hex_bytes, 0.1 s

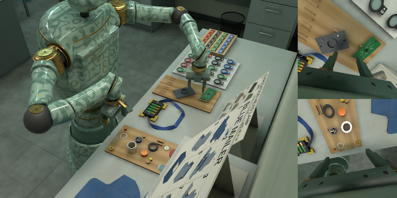R -151 919 850, -1 100 0, -48 0 -87, 110. L 220 981 1132, -1 100 0, 99 1 -15, 58. Base. Camera 1049, -1 68 73, 100 2 0

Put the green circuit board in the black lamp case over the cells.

8008008008008008000008A88E2830804803992782800800800
